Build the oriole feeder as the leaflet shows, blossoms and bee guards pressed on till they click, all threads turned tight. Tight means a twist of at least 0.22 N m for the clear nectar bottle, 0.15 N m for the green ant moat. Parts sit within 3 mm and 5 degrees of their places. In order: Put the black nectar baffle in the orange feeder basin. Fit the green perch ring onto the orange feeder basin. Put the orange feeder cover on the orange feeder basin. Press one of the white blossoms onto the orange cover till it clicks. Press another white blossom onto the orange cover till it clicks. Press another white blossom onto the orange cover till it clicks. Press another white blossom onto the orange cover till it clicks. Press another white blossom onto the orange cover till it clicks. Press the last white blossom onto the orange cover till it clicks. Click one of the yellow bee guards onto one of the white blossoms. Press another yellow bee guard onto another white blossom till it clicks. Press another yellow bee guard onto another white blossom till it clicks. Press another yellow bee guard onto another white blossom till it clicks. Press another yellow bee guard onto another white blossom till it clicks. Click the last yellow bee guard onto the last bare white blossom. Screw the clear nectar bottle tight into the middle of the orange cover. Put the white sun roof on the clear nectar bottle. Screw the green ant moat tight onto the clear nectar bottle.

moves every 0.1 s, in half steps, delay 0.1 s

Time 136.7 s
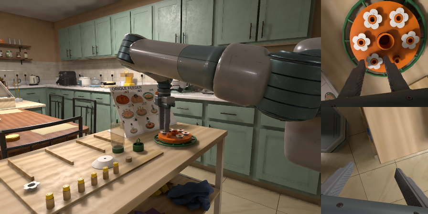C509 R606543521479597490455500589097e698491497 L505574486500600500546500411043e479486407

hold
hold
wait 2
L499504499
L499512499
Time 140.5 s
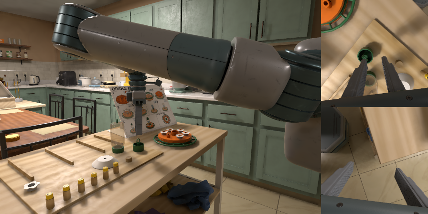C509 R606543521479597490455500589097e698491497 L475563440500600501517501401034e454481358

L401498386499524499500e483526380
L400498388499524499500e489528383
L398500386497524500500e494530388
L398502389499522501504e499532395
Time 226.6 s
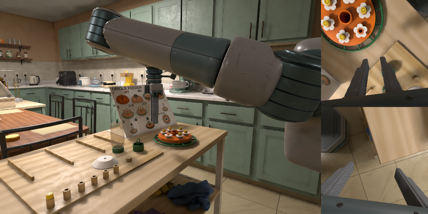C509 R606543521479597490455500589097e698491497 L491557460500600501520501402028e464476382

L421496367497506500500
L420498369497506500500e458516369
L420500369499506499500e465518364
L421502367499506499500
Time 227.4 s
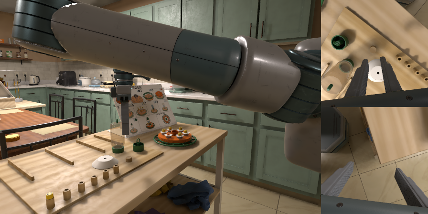C509 R606543521479597490455500589097e698491497 L466557418500600501513501401028e451482337

L423522368499506501500e506546370
L424522370500506500500
L424524370499506499500
L423524371499506499500
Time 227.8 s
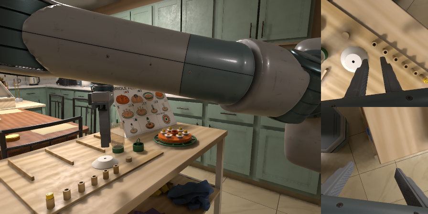C509 R606543521479597490455500589097e698492497 L453560398500600501510501400028e452490314

L422524370497506500500
L423524371499506501500
L426524374499506501500
L432526382499506501500
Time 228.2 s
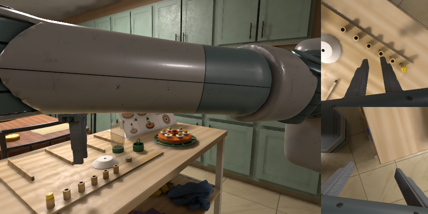C509 R606543521479597490455500589097e698492497 L440564377501600501506501400028e456500296

L441526399
L453526418499504501500
L468522443
L482518464
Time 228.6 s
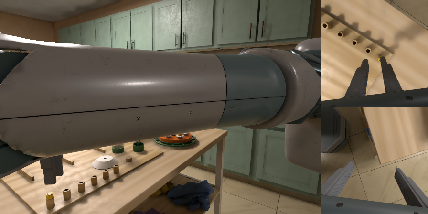C509 R606542521479597490455500589097e698492497 L430569362501600501503501400028e461508283

L492512482
hold
hold
L501498499
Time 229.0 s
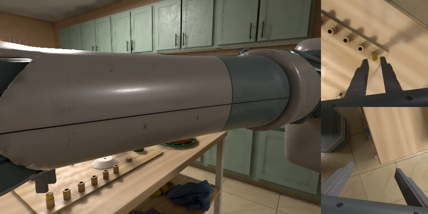C509 R606543521479597490455500589097e698492497 L428571359500600500503500400028e463510281

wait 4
L504496501
L506496503
hold
hold
hold
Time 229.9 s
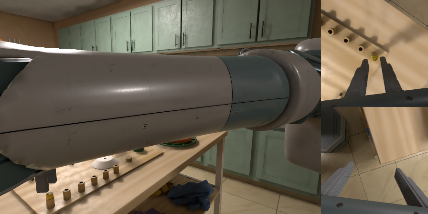C509 R606543521479597490455500589097e698492497 L429571359500600500503500400028e463510281

hold
L504506498
L504516498
L506528497
L506536497
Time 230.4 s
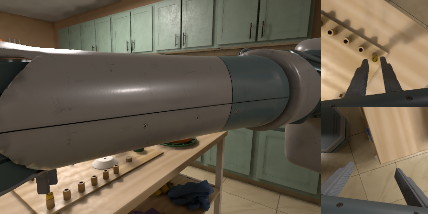C509 R606543521479597490455500589097e698492497 L429573359500600500503500400028e463510281

L504532498
L504524498
hold
hold
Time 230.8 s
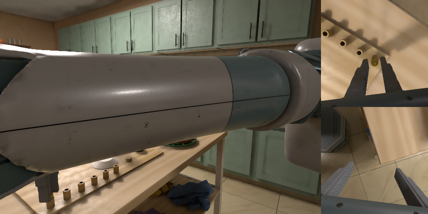C509 R606543521479597490455500589097e698492497 L429578359500600500503500400028e463510280

L501500499
hold
L501498499500500500481
hold
hold
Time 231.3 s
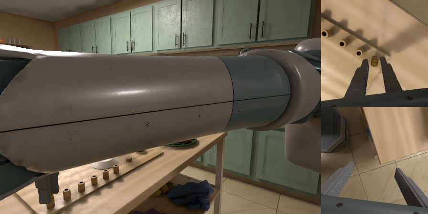C509 R606543521479597490455500589097e698492497 L429578359500600500503500400023e463510280

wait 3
L501492499500500500504
L501486499
L501474499
L503460500
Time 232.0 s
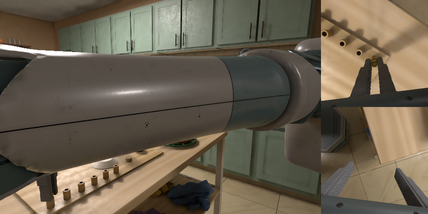C509 R606543521479597490455500589097e698492497 L429577359500600500503500400015e463510280

L506446505
L512438514
L524438530
L536442550
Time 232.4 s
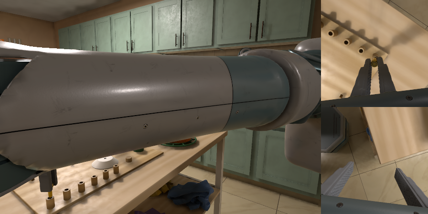C509 R606543521479597490455500589097e698492497 L430570359500600500503500400015e463510281

L552452573
L566460591e470452568
L576468606e465442582
L582472614e465436593
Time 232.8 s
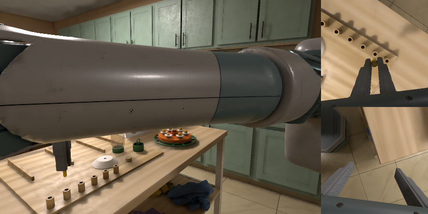C509 R606543521479597490455500589097e698492497 L437563370500600500503500400015e459505288

L585476617e467436603
L587480618e470440612
L587486618e475442618
L587490621e479444625
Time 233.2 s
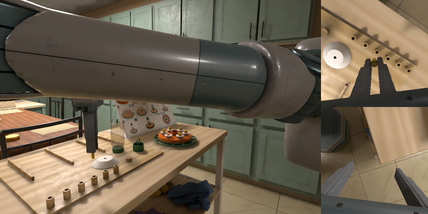C509 R606543521479597490455500589097e698491497 L450559388500600499503499400015e454495303

L587494621e485448631
L587496621e492448635
L587496621
L588498620
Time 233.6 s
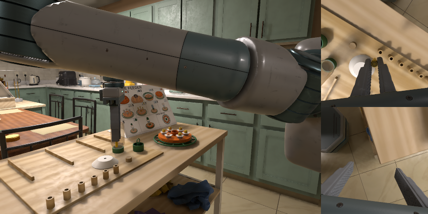C509 R606543521479597490455500589097e698491497 L463558408500600499503499400015e451486324

L587498621
L587500621
L587502621e527476645
L585506620e535478644
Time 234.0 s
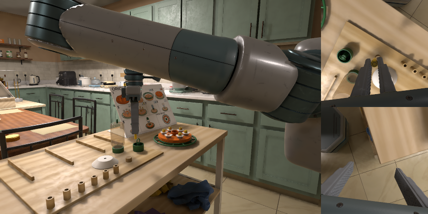C509 R606543521479597490455500589097e698491497 L477558427500600499503499400015e452480347

L585510620
L587512618
L587516618
L582520617
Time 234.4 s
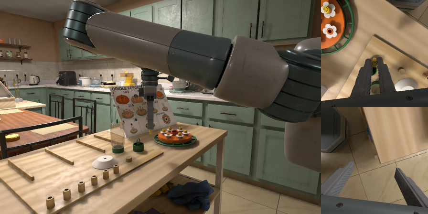C509 R606543521479597490455500589097e698491497 L491559447500600499503499400015e459477369

L578522610e560512624
L569524599e559512610
L558524578
L545522561
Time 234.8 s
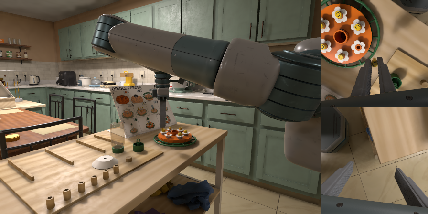C509 R606543521479597490455500589097e698491497 L504563465500600499503499400015e468478390

L528518537
L516514521
L506508508
hold
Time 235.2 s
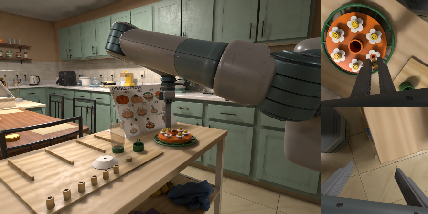C509 R606543521479597490455500589097e698491497 L509566473500600500503500400015e473480398

hold
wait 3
L498500496
L497500494
hold
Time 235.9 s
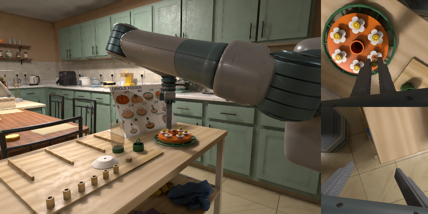C509 R606543521479597490455500589097e698491497 L510567474500600500503500400015e473481399

hold
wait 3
L500502497
L500504497
L500508497
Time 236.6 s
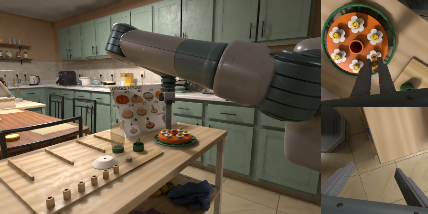C509 R606543521479597490455500589097e698491497 L509567474500600500503500400015e473481398

L500510497
L501512496
hold
hold
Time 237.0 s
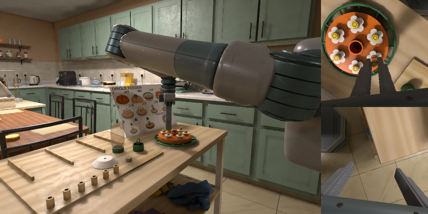C509 R606543521479597490455500589097e698491497 L509569474500600500503500400015e473482399

L500500497
hold
hold
L500508497
L500518497
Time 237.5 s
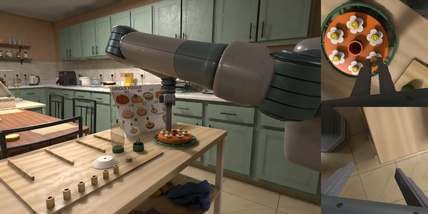C509 R606543521479597490455500589097e698491497 L510570473500600500503500400015e473482399

L500524497
L500524497
L499518499
L499512499500500500513
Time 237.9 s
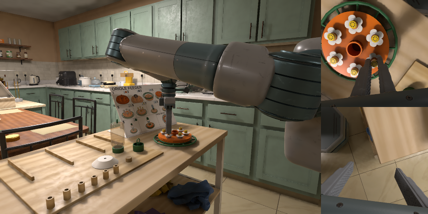C509 R606543521479597490455500589097e698491497 L510573473500600500503500400015e473484399

hold
L500502497
hold
L500496497
L500482497
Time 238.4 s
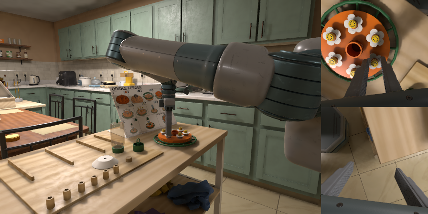C509 R606543521479597490455500589097e698491497 L510575474500600500503500400028e473485400

L500468494
L501470482
L500482467
L500500467
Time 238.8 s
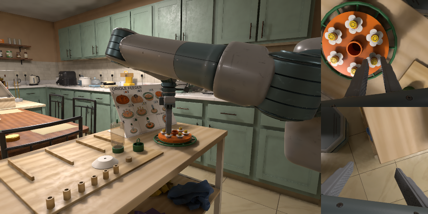C509 R606543521479597490455500589097e698491497 L510571473500600500503500400028e472483399

L501512479
L501520490
L501522496
L500520497
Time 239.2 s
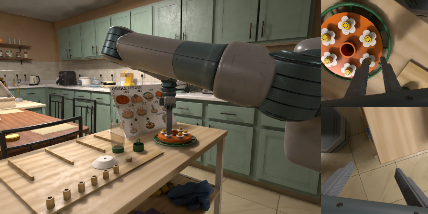C509 R606543521479597490455500589097e698491497 L510572469500600500503500400027e471484396

L500524497
L498526496
L498522496
L500504497e506496505
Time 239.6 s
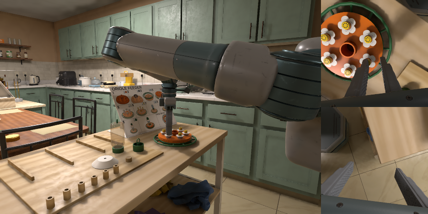C509 R606543520479597490455500589097e698491497 L510573469500600501503501400027e470484396

L500488497e507488504
L500484497
hold
hold
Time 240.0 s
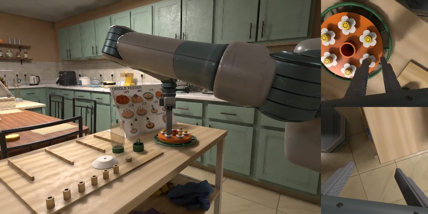C509 R606543521479597490455500589097e698492497 L510572470500600500503500400028e471483396

L500492494
hold
hold
L500494497
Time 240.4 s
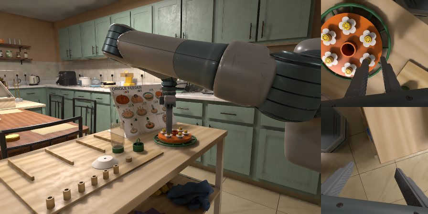C509 R606543521479597490455500589097e698491497 L510571469500600500503500400028e471482396

L500486497
L498474496501498501500
L494464495500494500503
L488454492500488500500
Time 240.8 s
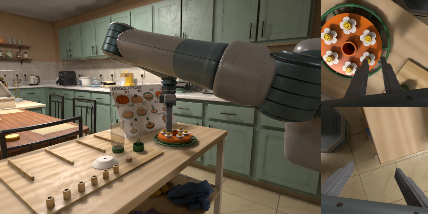C509 R606543521479597490455500589097e698491497 L510568469500600500504500400028e471481396

L480450489500480500504
L470452486500470500500
L461456480500462500504
L452460478500454500500
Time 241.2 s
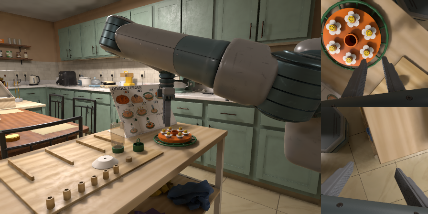C509 R606543521479597490455500589097e698491497 L506561468500600500516500401039e470477393

L450464475500450500504
L448466476500448500500
L447468475500448500505e487482467
L447468475500448500500e489482468
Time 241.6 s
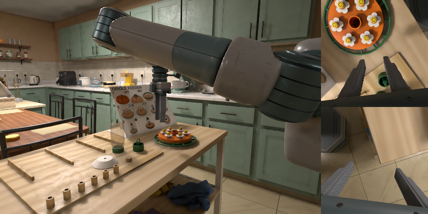C509 R606543521479597490455500589097e698491497 L498555465500600500542500409048e468474387

L447466475500448500504e490480466
L448466474500448500500e490482466
L448468474500448500504
L447470475500448500500
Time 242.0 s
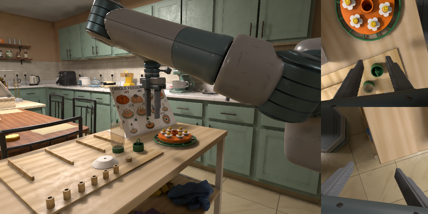C509 R606543521479597490455500589097e698491497 L490550461500600500566500425056e466471381

L447474475500448500504
L444478475501448501500
L442484474500448500505
L441490473500448500500
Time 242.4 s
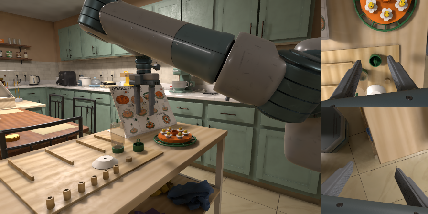C509 R606543521479597490455500589097e698491497 L481546458500600500585500447065e464469375

L441494473500448500504
L441496473500448500500e492496476
L441498473499446501504
L441498473499446501500
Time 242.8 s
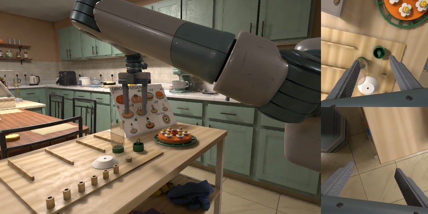C509 R606543521479597490455500589097e698491497 L471546454501600500597499474073e462468369

L441500473500448500504
L441500473501448501500
L444500472501450501500
L450502475501456501500
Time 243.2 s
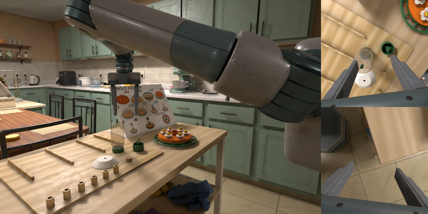C509 R606543521479597490455500589097e698491497 L461546449500600500600500507077e460468364

L457502479500462500503
L468504484500472500500
L478504488499480501500
L488504492
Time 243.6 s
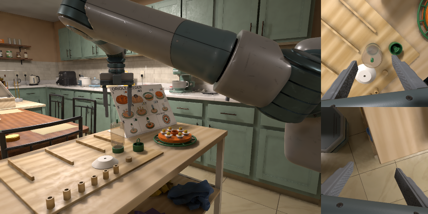C509 R606543521479597490455500589097e698491497 L455546447500600500597500524080e459469362

hold
hold
hold
L501508499
L501520499500500500497
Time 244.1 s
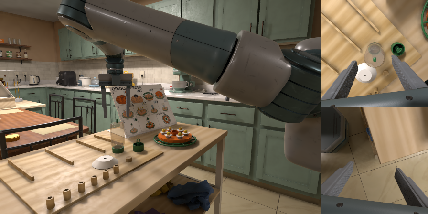C509 R606543521479597490455500589097e698491497 L454547446500600500596500527080e459469361

L499542499
L499560499e495524512
L499572499e493530513
L501570499e493530513
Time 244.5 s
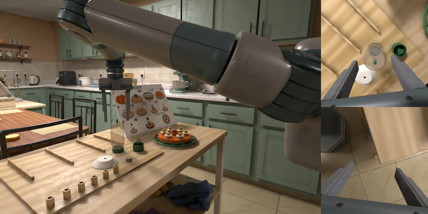C509 R606543521479597490455500589097e698491497 L454553446500600500596501527077e458471362

L501556499e495526512
L501536499
hold
L500506497
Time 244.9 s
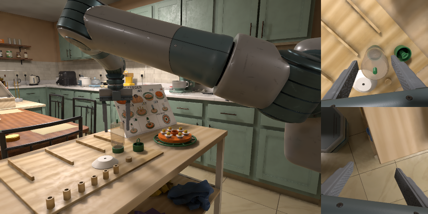C509 R606543521479597490455500589097e698491497 L454563446500600500596500527077e457475363

hold
hold
L501498499501500499476
hold
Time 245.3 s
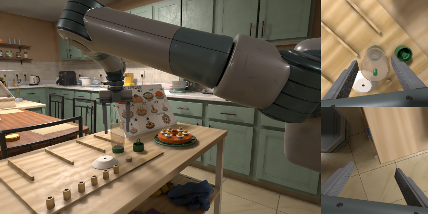C509 R606543521479597490455500589097e698491497 L454564446500600500596500527077e457476363

L501498499
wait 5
L503498500
hold
hold
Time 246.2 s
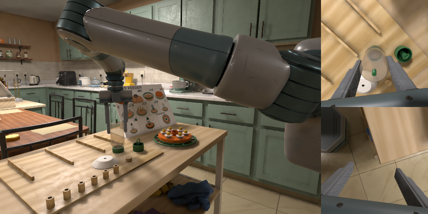C509 R606543521479597490455500589097e698491497 L454564446500600500596500527057e457476363

hold
hold
R491502495499500501496 L501492496
R480506489499500504488 L500486497
R460514479496502507500 L501472499
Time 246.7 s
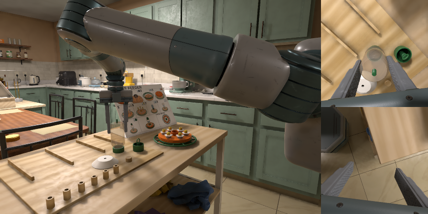C509 R606543521479597490455500589093e698492497 L454563447500600500596500527057e457476363

R437520468493502513486 L501460501500498500500
R411530458492504517500 L503446506500494500500
R391538450490504523485 L505438513500488500500
R375542444488506525500e447526522 L511436524500478500500
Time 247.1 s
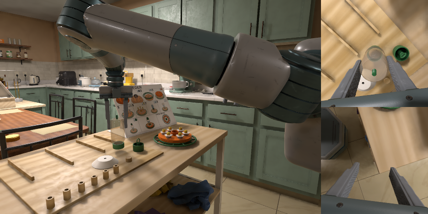C509 R597546517474596487456500590071e695494499 L454558447500600500596500528057e458474363

R368546440487506529486 L514438535499470501500
R365546437487506529500 L517444546499460501500
R363546436487506529486 L522452553500454500500
R362546437488506530500 L528458556501450501500e535474562
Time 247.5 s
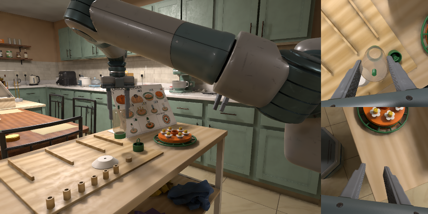C509 R576553508460590482459500591042e686498502 L456549452500600500591500542057e461469367

R362544437488506530486 L537466554501450501500e536474561
R365544437488506530500 L544474549501448501500e536476558
R369542441488504530494 L554482547500448500500e536480555
R383538446490504526500 L561490543500448500500
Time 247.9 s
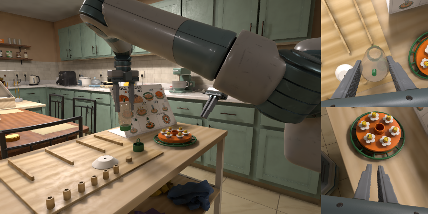C509 R554561499446581478462500592014e675506505 L461543461500600500576500565057e466464376

R402532456492504523494 L567494543501448499500
R428522466495504517500 L569498540500448500500
R451514476496502513500 L569498537501448499500e526504546
R473506485e480512501 L572500534500448500500e524508544
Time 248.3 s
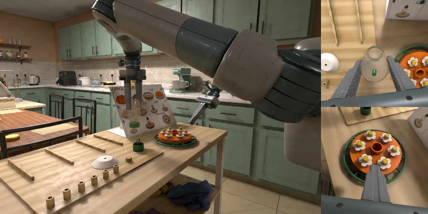C509 R537567491436573475464500593000e665514506 L471542468500600500554500584057e472461383

L573502533500448500500
L573504530500448500500
L576506527500448500500
L576508524501448499500
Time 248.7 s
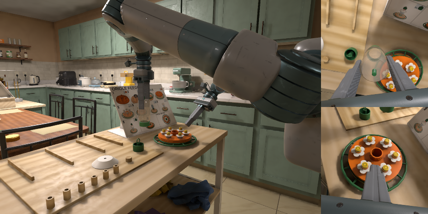C509 R534568490434571474464500593000e663515507 L482543474500600500527500596057e476461390

L577510520501446499500
L577510520501446499500
L577510520500448500500
L577510520500448500500
